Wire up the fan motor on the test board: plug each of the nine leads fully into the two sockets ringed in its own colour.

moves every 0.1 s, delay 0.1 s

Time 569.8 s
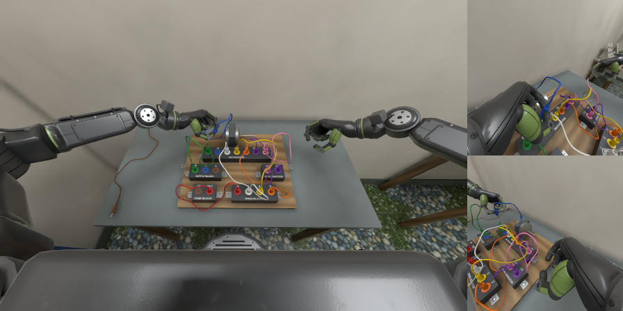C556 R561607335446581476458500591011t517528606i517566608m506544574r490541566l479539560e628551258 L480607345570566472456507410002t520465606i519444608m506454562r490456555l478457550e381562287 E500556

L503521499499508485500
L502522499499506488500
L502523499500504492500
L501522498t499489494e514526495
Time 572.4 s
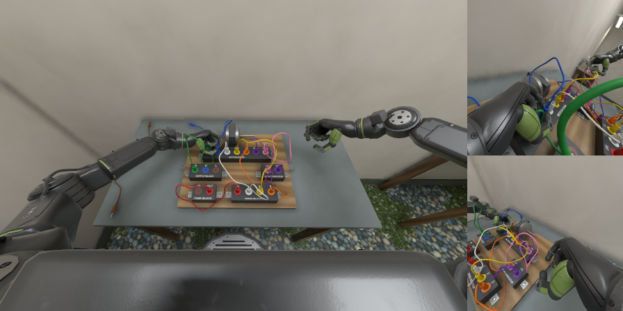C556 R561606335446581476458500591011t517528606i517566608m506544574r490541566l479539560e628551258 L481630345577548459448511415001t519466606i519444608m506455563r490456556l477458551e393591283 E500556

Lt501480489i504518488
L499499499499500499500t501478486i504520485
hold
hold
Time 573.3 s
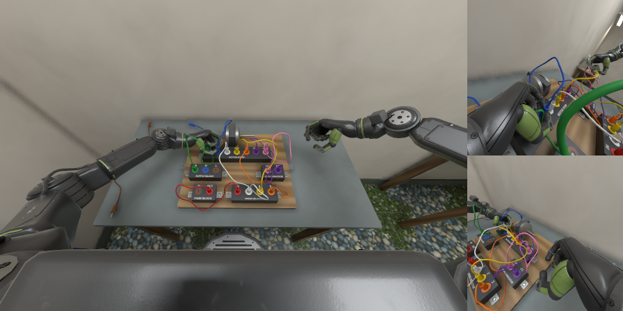C556 R561606335446581475458500591011t517528606i517566608m506544574r490541566l479539560e628551258 L481630345577549459448510415000t520465606i519444608m506455563r490456556l477458551e393591283 E500556

L497504500505499509500t500486492i503514491m500499499
L497504500503500506500t500483490i503517489m500500501l500500501
L497503500502500503500t500480488i504519487
Lt500478486i505521485r500500501
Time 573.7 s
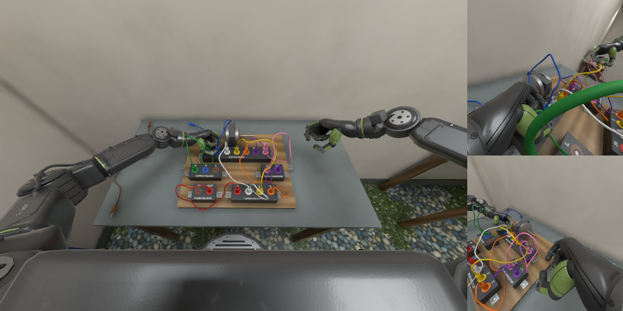C556 R561606336446581476458500591011t517528606i517566608m506544574r490541566l479539560e628551258 L481631345571560463448510415001t521465606i519444608m506454562r490456555l478458550e391587284 E500556

Lt500475484i505523483
Lt501473481i506524480
hold
hold
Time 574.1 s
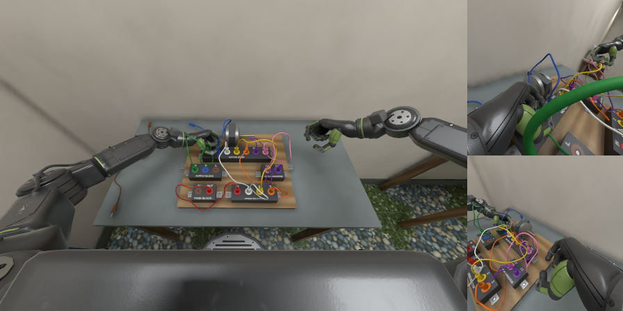C556 R561607336446581476458500591011t517528606i517566608m506544574r490541566l479539560e628551258 L480631345571560464448511415001t521465606i519444608m506454562r490456556l478458551e391587284 E500556

hold
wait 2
L499499499500500500500
hold
hold
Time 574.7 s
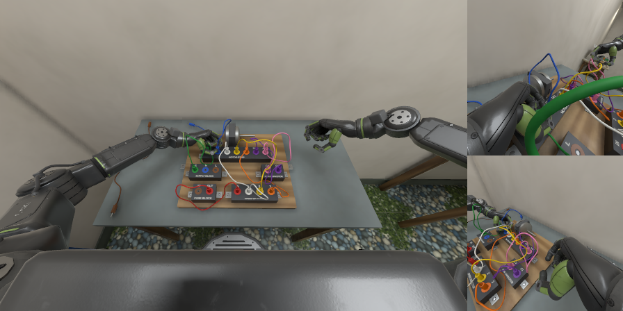C556 R561607336446581475458500591011t517528606i517566608m506544574r490541566l479539560e628551258 L480631345571560464448511415001t521465607i519444608m506454562r490456556l478458551e391587284 E500556

hold
L499499499
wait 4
Lt500478485i505520485m500501502r500501501l501501501
Lt498491495i502508494m500501506r500504504l501501503
Lt497502499i500495499m500502510r500503508l501504506
Lt497505500i499493499m500501506r500501505l501502504
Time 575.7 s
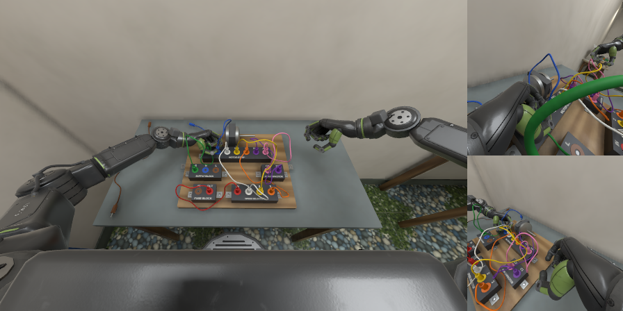C556 R561606335446581475458500591011t517528606i517566608m506544574r490541566l479539560e628551258 L481631345572560464448511415000t521465607i519444608m506456564r490458557l478459552e391587284 E500556

Lt497506500i499492500r500500503
Lt497505501i499495501m500500502r500500502l500500502
Li500499500
Li500501500m500500503r500500502
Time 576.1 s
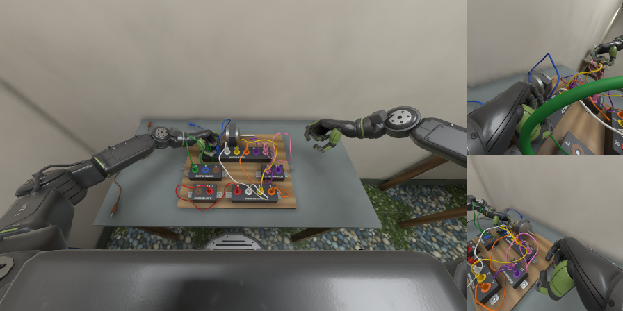C556 R561606335446581475458500591011t517528606i517566608m506544574r490541566l479539560e628551258 L480631345571560464448511415010t517471606i518435607m506457571r490460563l479461556e391587284 E500556

L499499499500500501500r500500502l501500502
L498498499499501502500
L499493499498502505500t500499499
L500488499498502507500t501499499
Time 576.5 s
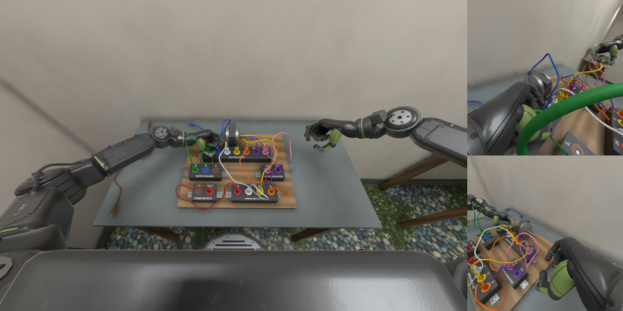C556 R561606335446581475458500591011t517528606i517566608m506544574r490541566l479539560e628551258 L480631345570561463447509415010t516472607i518436607m506457574r490460566l479461559e391586284 E500556

L501486498498502507500t501498499
L500489498498502506500t501499500
hold
L499497499
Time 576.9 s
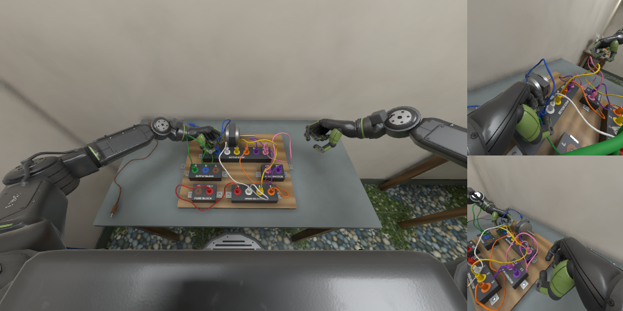C556 R561606335446581475458500591011t517528606i517566608m506544574r490541566l479539560e628551258 L480626345563566459444501417009t517470606i518436607m506457574r490460566l479461559e390579288 E500556

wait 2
Lt500497500i500503500
Lt500495500i500505500
hold
Li500505500
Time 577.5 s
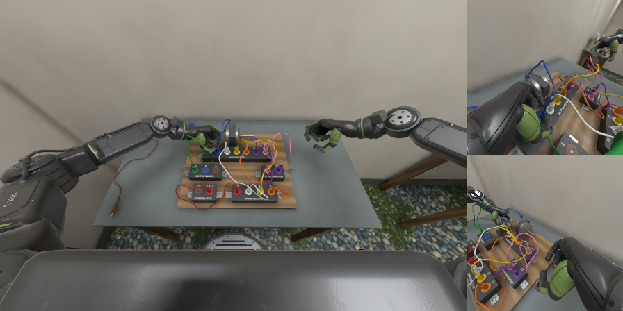C556 R561606335446581475458500591011t517528606i517566608m506544574r490541566l479539560e628551258 L480626345562566458444500417005t517468606i518438608m506457574r490460566l479461559e390579288 E500556

Li500505500
Lt500499500i501505500
Lt500498500i501505500
Lt500497500i501505500
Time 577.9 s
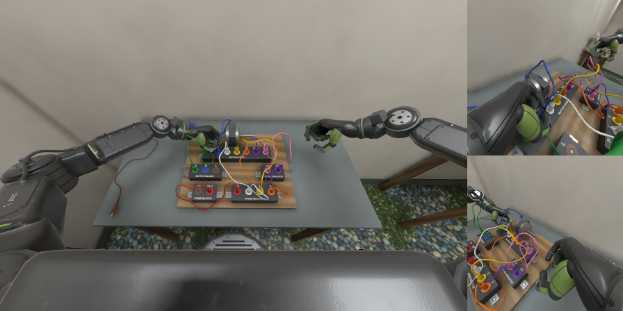C556 R561606335446581475458500591011t517528606i517566608m506544574r490541566l479539560e628551258 L480626345562566458444500417000t517465606i519444608m506457574r490460566l479461559e390579288 E500556

Lt500497500i500505500
Lt500501500i500505499
Lt500498498i500502498
Lt501489494i502509494m500500498r500500498l500500498
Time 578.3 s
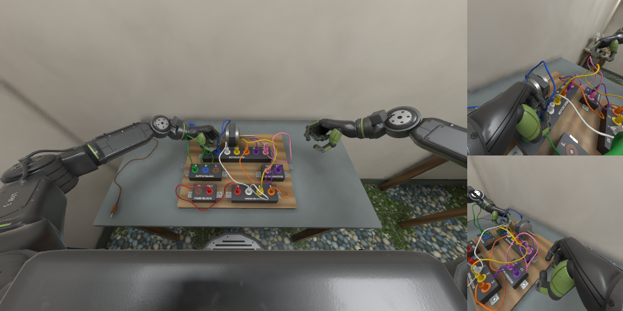C556 R561606335446581476458500591011t517528606i517566608m506544574r490541566l479539560e628551258 L480626345562566458444500417000t517464607i519448609m506457574r490460566l479461559e390579288 E500556

Lt502485492i503512491m500500497r500500497
Lt501489495i502510494m500500497l501500497
Lt501493497i502507496m500500497r500500497
L500500499t501496498i501504498m500500497r500500497l500499498
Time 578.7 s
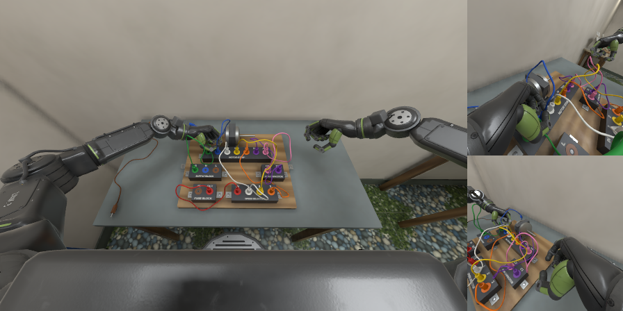C556 R561606335446581475458500591011t517528606i517566608m506544574r490541566l479539560e628551258 L480626345562566458444500417000t518463606i519448608m506457571r490460564l479461557e390579288 E500556

L500501499t500496498r500499498
L499502499
L499504499t500495498m500500501r500499500
L499506499i500505497
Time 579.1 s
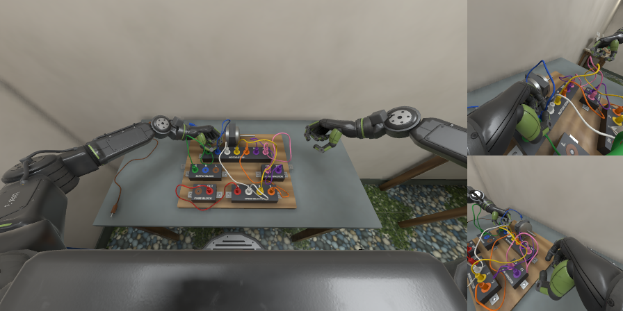C556 R561606335446581476458500591011t517528606i517566608m506544574r490541566l479539560e628551258 L480626345562566458444501417000t518464606i520448608m506457568r490459561l479460555e390579289 E500556

L499507499t500493497
L499509499i501506497
L499509498t500492497i501507497
L499509498i502508496
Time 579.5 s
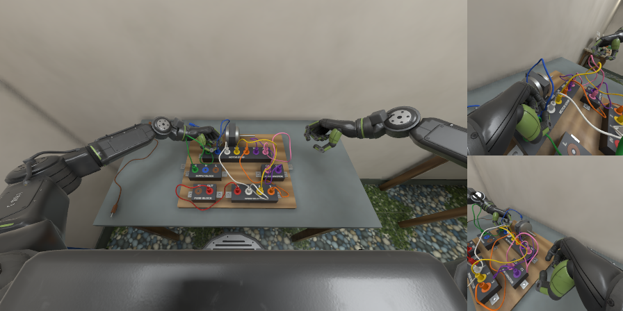C556 R561606336446581476458500591011t517528606i517566608m506544574r490541566l479539560e628551258 L480628345562566459444501417000t518464606i519448607m507457569r490459561l479460555e390580289 E500556

L499511498t501491496
L499512498
L498514498t501490496i502509496
L498516499i502509496m500500499
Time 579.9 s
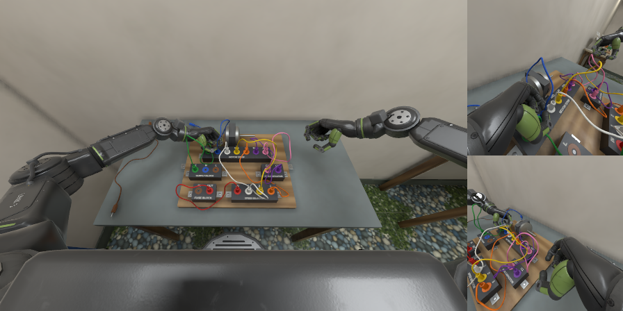C556 R561606336446581476458500591011t517528606i517566608m506544574r490541566l479539560e628551259 L481629346563566459444501417000t519464605i519449606m507457569r490459561l479460555e391581289 E500556

L497517499t500489497
L499500501500500500500t500488497i502509496
Lt500487496i502510495r500500499
Lt500487495i502511494
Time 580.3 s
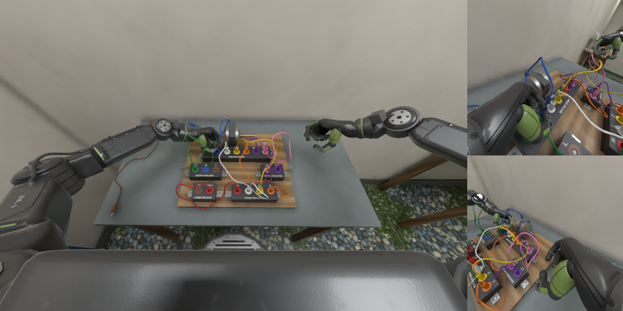C556 R561606336446581476458500591011t517528606i517566608m506544574r490541566l479539560e628551259 L481629346563567459444502417000t519464605i519449606m507457568r490459561l479460555e391581290 E500556

Lt500486494l500500499
Lt500485493i502512492m500499499
hold
L500499500t500484492i502513491r500499499
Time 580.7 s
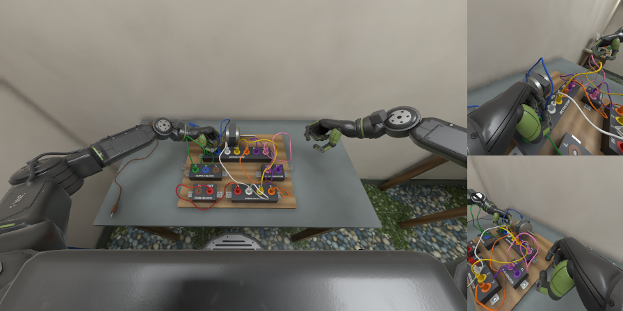C556 R561606336446581476458500591011t517528606i517566608m506544574r490541566l479539560e628551258 L481628346563566459444502417000t519464605i520449607m507456568r490459560l478460555e391581289 E500556

hold
L500500500t501483491i503514490m500500499
Li503515490l500499499
Lt501482490i503515489
L500499499r500500499
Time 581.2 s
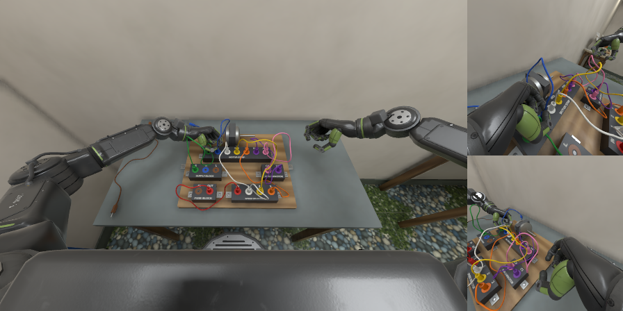C556 R561606336446581476458500591011t517528606i517566608m506544574r490541566l479539560e628551258 L481628346563566459444502417000t519463605i519449607m507456567r490458560l478460554e391581289 E500556

Lt501481489i503516488m500500499
Li504516488
Lt502480488i504517487
Lt501482489i503516488
Lt500490495i501506494m500500502r500500502l501500501
Lt499502499i499492499m500502504r500500504l501502503
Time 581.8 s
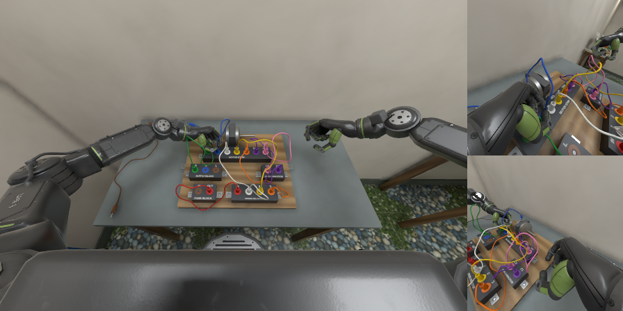C556 R561606335446581476458500591011t517528606i517566608m506544574r490541566l479539560e628551258 L481628345563566459444502417000t519463605i520449607m507456566r490458559l478459553e391581288 E500556

Lt499509502i498486500m500501508r500500504l500501503
Lt498511503i496484501m500500506r499500503
Lt498509502i497491501m500499504l500500502
L499499499t499502500i499497501r500500502
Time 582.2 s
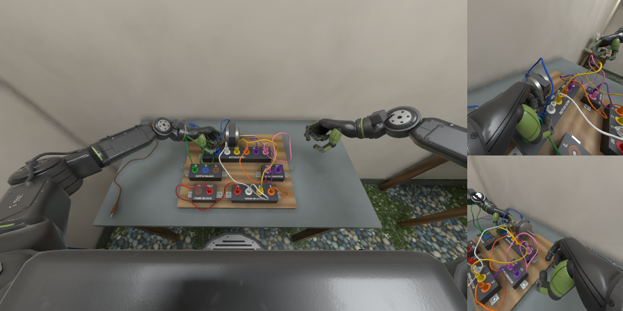C556 R561606335446581475458500591011t517528606i517566608m506544574r490541566l479539560e628551258 L481628345563566459444502417011t518472607i518434607m507457573r490458563l478460557e391581288 E500556

Li500501500l500500502
Li500501500
Lr500501501l501500501
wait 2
L498496501r500501501l500500501
L495488503
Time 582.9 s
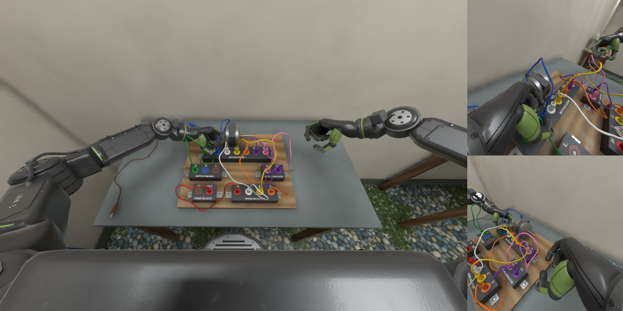C556 R561606335446581476458500591011t517528606i517566608m506544574r490541566l479539560e628551258 L481628345563566459444501417012t517472607i517434608m507456574r490459566l479461559e391581288 E500556

L492478505501500501500
L490468506502500504500
L489458508504500507500
L489450509507500512500t500499499
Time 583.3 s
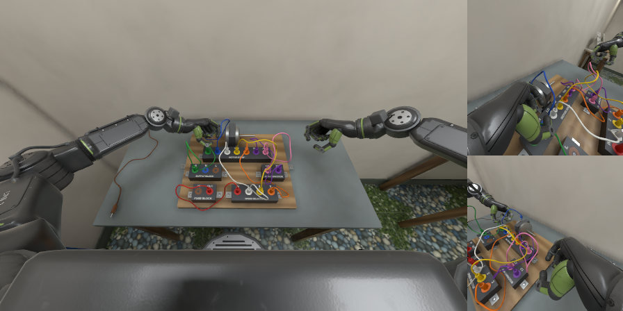C556 R561606335446581475458500591011t517528606i517566608m506544574r490541566l479539560e628551257 L477617348560569461444501417012t517472607i517434608m507456574r490460566l479461560e388576289 E500556

L491449510510499517500e494453511
L491455514513499521500
L487467520514500523500
L482483528514500524500
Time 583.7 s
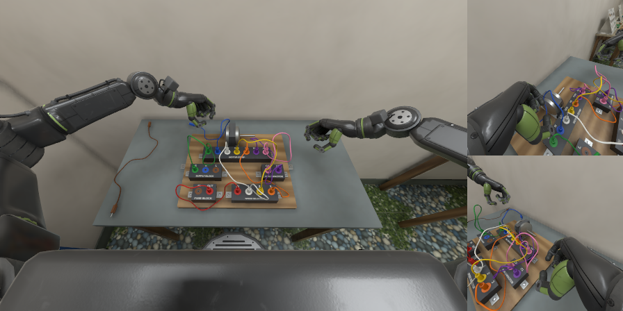C556 R561606335446581475458500591011t517528606i517566608m506544574r490541566l479539560e628551258 L472598355539588474445500417012t517472606i517434608m507456574r490460566l479461560e386557293 E500556

L476500536514500524500
L470514542515500524500
L468524543515500524500
L469532541515500525500e518500513
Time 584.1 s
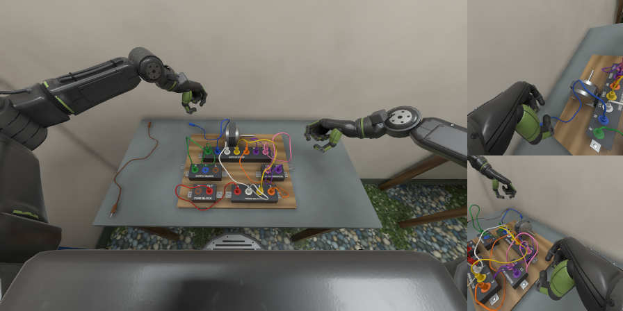C556 R561606335446581475458500591011t517528606i517566608m506544574r490541566l479539560e628551257 L459600372503600494446497416012t517472606i517434608m507456574r490460566l479461560e391549299 E500556

L472538537514501524500e521505515
L477545531515501524500
L482551523514501524500
L487552517513501521500
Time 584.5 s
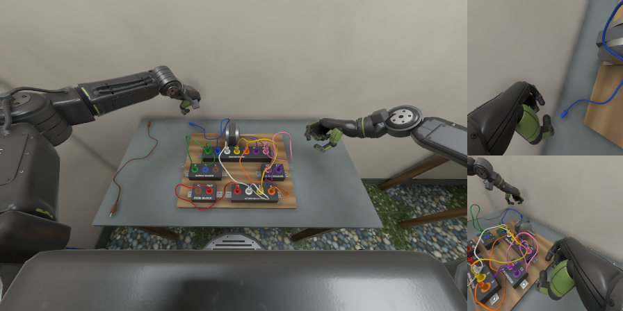C556 R561606335446581475459500591011t517528606i517566608m506544574r490541566l479539560e628551257 L447617389467593515446494416012t517472606i517434608m507456574r490460566l479461560e400551304 E500556

L491550512511501517500
L494542508508501513500
L496531504505501508500e517518503
L498519500503501504500
